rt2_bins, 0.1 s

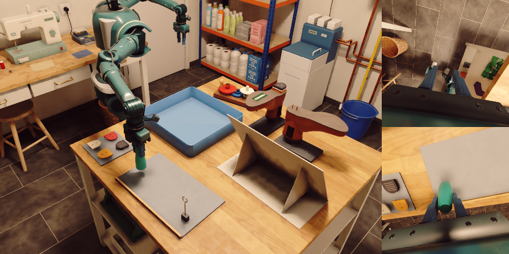R -158 -755 133, -1 0 -100, 29 -96 0, 32. L 472 121 162, 0 1 -100, 24 -97 -1, 38. Base. Camera -432 -1718 985, 37 71 -60, 88 -47 0

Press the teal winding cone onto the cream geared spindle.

0 146 131 132 129 128 131 253 128 128 128 128 128 128 167 128 128 128
